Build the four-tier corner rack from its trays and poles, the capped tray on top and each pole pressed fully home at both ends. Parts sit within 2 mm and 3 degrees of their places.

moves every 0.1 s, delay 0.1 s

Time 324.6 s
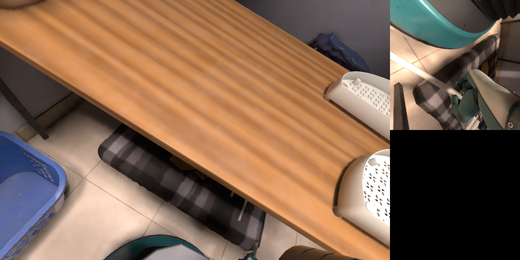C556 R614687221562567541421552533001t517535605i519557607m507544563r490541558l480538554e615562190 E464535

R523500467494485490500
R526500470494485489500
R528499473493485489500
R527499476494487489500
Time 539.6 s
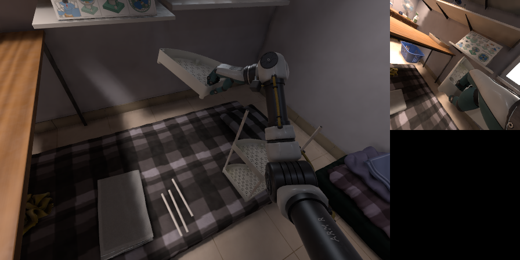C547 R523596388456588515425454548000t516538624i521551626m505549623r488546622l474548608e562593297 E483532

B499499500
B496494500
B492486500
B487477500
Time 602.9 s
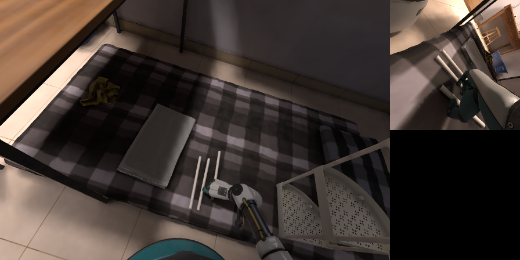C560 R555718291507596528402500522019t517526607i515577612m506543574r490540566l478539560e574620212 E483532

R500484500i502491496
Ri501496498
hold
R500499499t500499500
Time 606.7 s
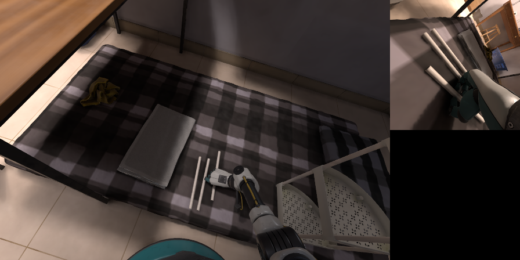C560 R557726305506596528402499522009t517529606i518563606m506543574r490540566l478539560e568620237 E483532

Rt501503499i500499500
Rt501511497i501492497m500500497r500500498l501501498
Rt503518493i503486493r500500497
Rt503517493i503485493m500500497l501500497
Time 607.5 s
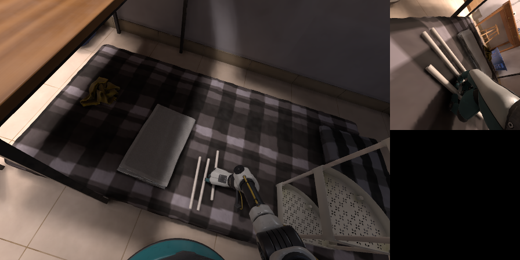C560 R557726306506596528403499522000t518537604i521559605m506543568r490540561l479539555e568619237 E483532

Rm500500497l501501498
Ri501485492m500500497r500501497l500501498
hold
Rm500501498r499501498l500501498
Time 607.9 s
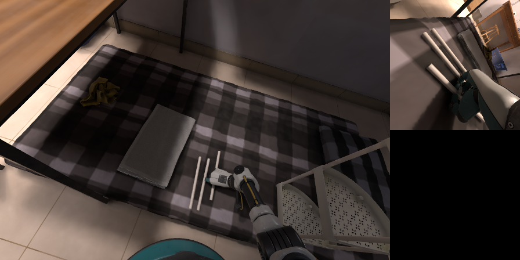C560 R557726305505596528403499522000t518537604i520559605m506543564r491541557l479541552e568620237 E483532

hold
hold
Rm500501499r500502499l500500499
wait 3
Rt501507497i501492497
Rt500500501i500499500
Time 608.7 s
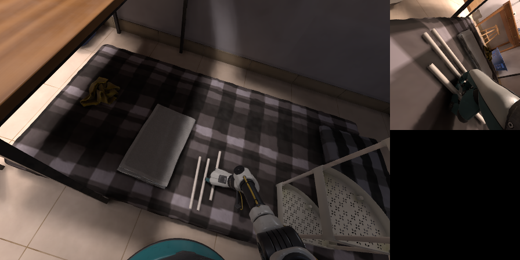C560 R557726305505596528402499522001t518536604i519559605m506545562r490543556l478541550e568620237 E483532

Rt500498500i500502500
Rt500496500i500504501
Rt500494500i499507502m500499503r500499502l500499501
Rt499492502i498509504m500499506r500496504l500499503
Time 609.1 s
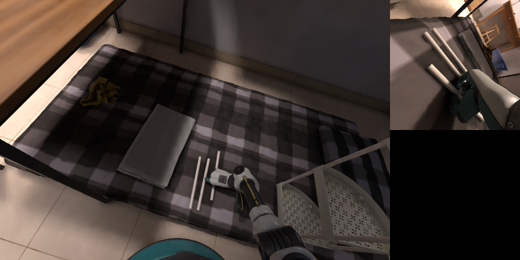C560 R558726305506596528402499522004t518533603i519561604m506545563r490543556l478541550e568619237 E483532

Rt499490504i497510505r500499505l501498506
Rt499491504i497511505m500500506r500499503
Rt500492504i497510505m500500505r500501504
Rt500495503i498506504m500499505r500499505l500500504
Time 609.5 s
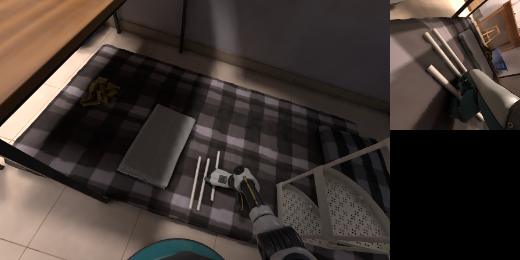C560 R558726305506596528402500522014t517526605i518567605m506544570r490541561l479539556e568620237 E483532

Rt501500501i500499502l500500503
Rt501505499i501495500m500500498r500500499l500501500
R500498497t501510498i501491498m500500497r500500497l501500497
R501491497m500500497l501500497
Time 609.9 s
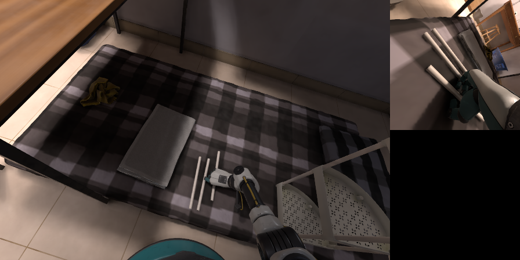C560 R558726305506596528402500522012t517527605i518566605m506543572r490540564l479540558e568620236 E483532

R501481499t501504500i500497500m500500497r500500497l501500498
R500474501t500493502i499508503m500500502r500500502l500500502
R499475500t499490503i498509504m500499504r500501504l500500502
R499478500t499493502i499506502
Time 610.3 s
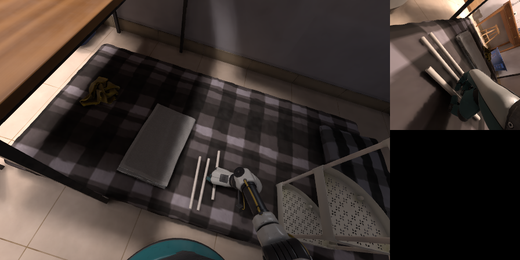C560 R558719304506596528402500522009t517530605i518565607m506543571r490540563l479539557e572620227 E483532

R500484500m500501502r500500502l500500502
R500491499
Rt500501500
hold
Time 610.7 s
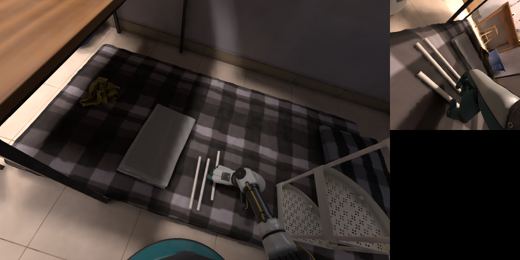C560 R558714304507596528402500522016t517525607i517568608m506544574r490540566l479539559e574620224 E483532

hold
R501494504500503501500
R502490509499508501500
R503485514498512502500
R503483516497515503500
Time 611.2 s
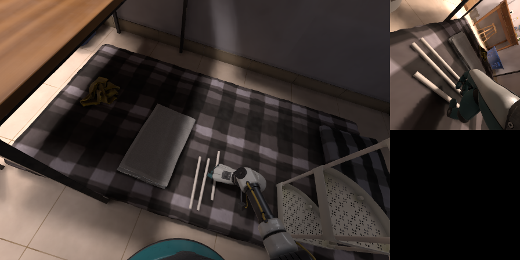C560 R558712307507596527404499529015t517526607i517568608m506544574r490540566l479539560e575620224 E483532

R504481518497518504500
R503482516496519505500
R503483514496519506500
R503484512496518506500
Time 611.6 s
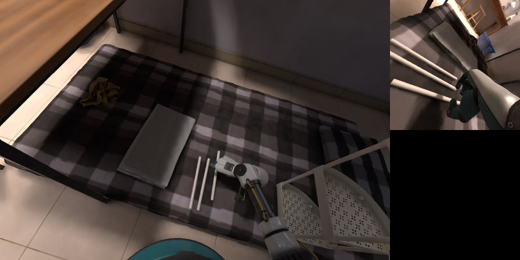C560 R560705314507598520415495552015t517526607i517568608m506544574r490540566l479539560e576619224 E483532

R503486510495518507500
R503487509495519507500
R503488509495518507500
R503489507495518507500
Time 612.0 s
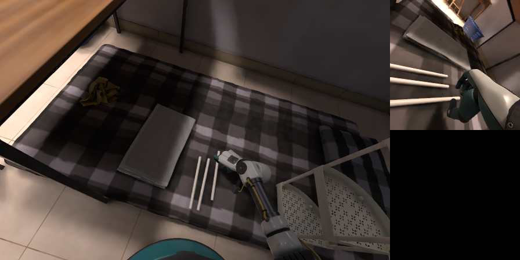C560 R561700318501599512432492573015t517526607i517568608m506544574r490540566l479539560e577619224 E483532

R503490507495518508500
R503491506494518508500
R503492506494518508500
R503492505495517508500
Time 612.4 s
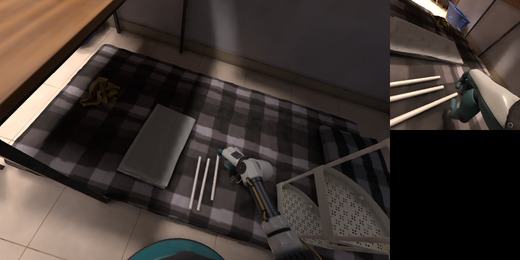C560 R562697320492600504454492588015t517526607i517569608m506544574r490540566l479539560e577619224 E483532

R503494504495517508500
R503494504494517508500
R502495504494518508500
R503495503494518508500
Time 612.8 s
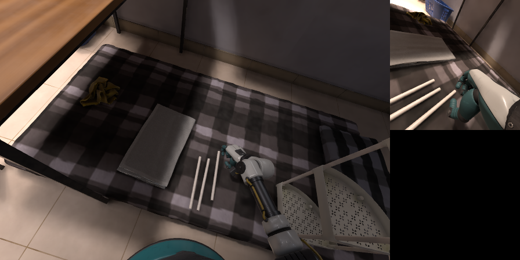C560 R563695322480598500477496597015t517526607i517569608m506544574r490540566l479539560e577619225 E483532

R503496503495517508500
R503495503495517508500
R503496503495518508500
R503496502494518508500
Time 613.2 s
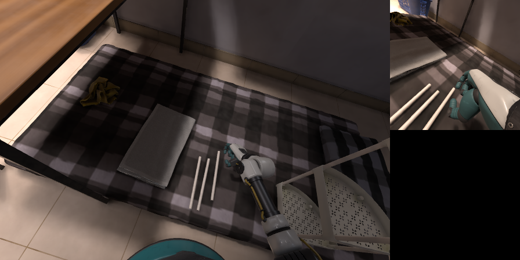C560 R564693324469595499503502600015t517526607i517569608m506544574r490540566l479539560e577619224 E483532

R503497502494518509500
R502496503495517509500
R503497503495517508500
R503497503495518508500
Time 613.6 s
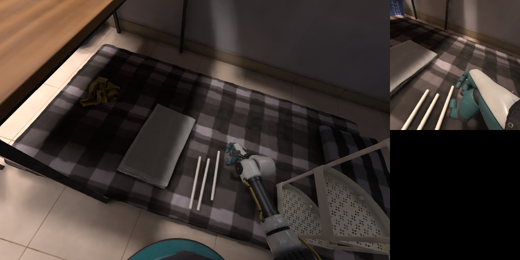C560 R565693325457590501526512596015t517526607i517569608m506544574r490540566l479539560e576619225 E483532

R503497502495518508500
R503496502495518508500
R503496502496518507500
R503496503496518507500
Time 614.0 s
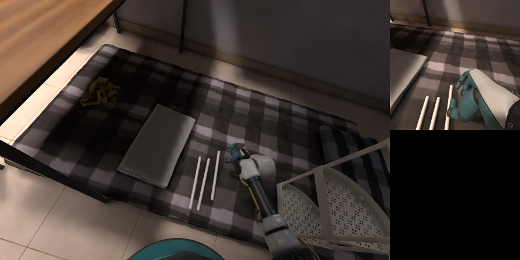C560 R566692326448585507548523585015t517526607i517569608m506544574r490540566l479539560e575619225 E483532

R502497502496518508500
R502496503496518508500
R502496502496518507500
R503495503497518507500
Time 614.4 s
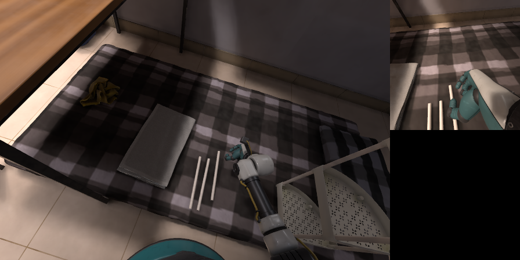C560 R567691328442579517565533568015t517526607i517569608m506544574r490540566l479539560e574620225 E483532

R502494503497518507500
R501494503497516506500
R501494502498513505500
R501495501499509503500
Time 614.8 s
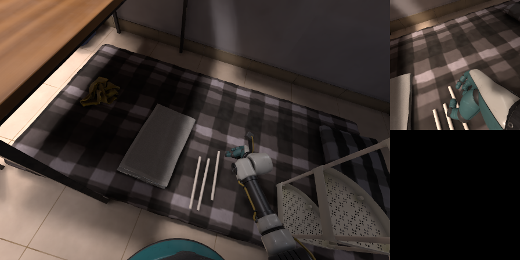C560 R567689330440575528576542550015t517526607i517569608m506544574r490540566l479539560e573620225 E483532

R500496501500505502500
hold
hold
hold
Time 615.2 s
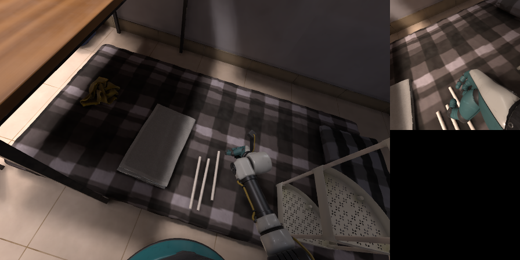C560 R568688330440573532578545545015t517526607i517569608m506544574r490540566l479539560e573620225 E483532

B501501504
B504505516
B509510534
B513515550
B516518561
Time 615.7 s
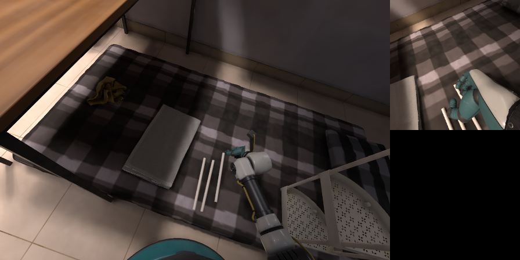C560 R567689331440573532577545545015t517526607i517569608m506544574r490540566l479539560e570620227 E483532

B517520566
R500498499 B516521567
B515519562
B513515551
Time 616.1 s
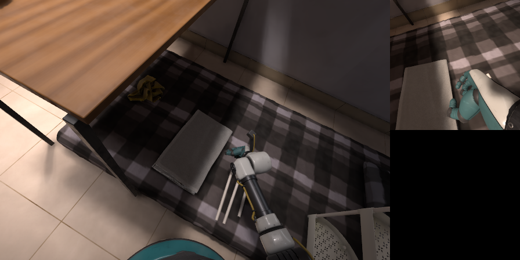C560 R568689330440573531578545545015t517526607i517569608m506544574r490540566l479539560e571620226 E483532

B509511537
B505505519
hold
hold
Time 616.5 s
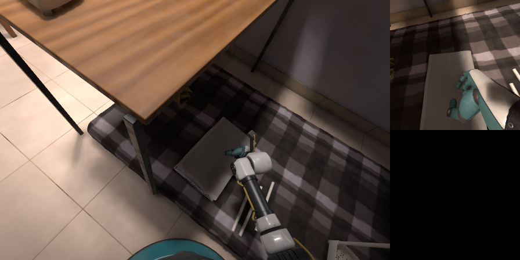C560 R568688330440574532578544545015t517526607i517569608m506544574r490540566l479539560e574620225 E483532

hold
hold
hold
R506499492498502499500
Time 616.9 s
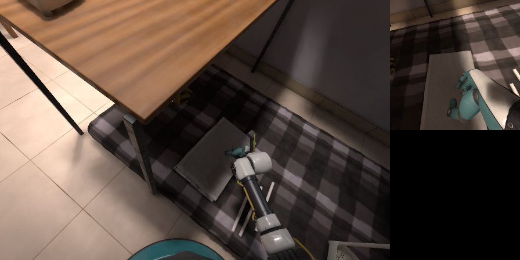C560 R568689330440573531578545545015t517526607i517569608m506544574r490540566l479539560e573620225 E483532

R514501483495504497500
R524503475491506495500
R528503474489509494500
R532504474489511493500
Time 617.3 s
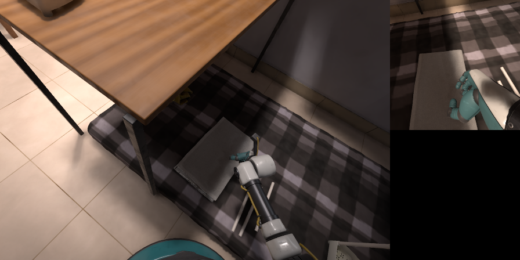C560 R576691321447580528584544533015t517526607i517569608m506544574r490540566l479539560e577619221 E483532

R533505477489513491500
R532506479489514491500
R530507481489515491500
R529509482490515492500
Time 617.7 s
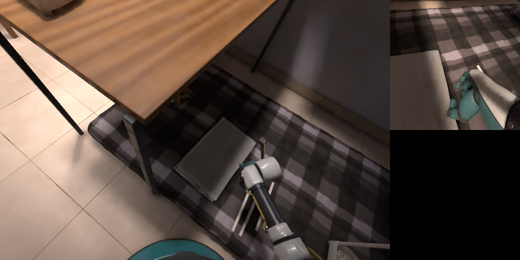C560 R590694312462589523592537509015t517526607i517569608m506544574r490540566l479539560e580618220 E483532

R528511481491515492500
R527513477491515492500
R525514474491516492500
R524515471491516492500
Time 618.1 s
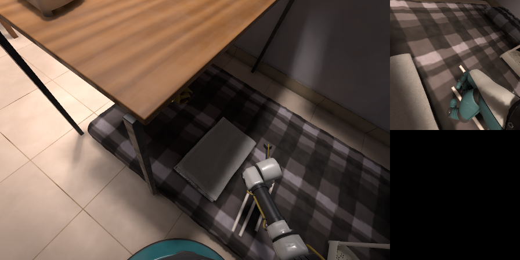C560 R602700303476596518595526484015t517526607i517569608m506544574r490540566l479539560e579618223 E483532

R523517468491515491500
R522519463491515491500
R521519458491515492500
R519517457492514493500
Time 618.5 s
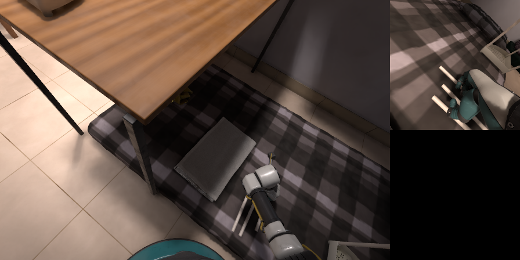C560 R611709288491599509591512461015t517526607i517569608m506544574r490540566l479539560e577619223 E483532

R516515459492512493500
R512511467494509494500
R508507476496506496500
R504503487498503498500
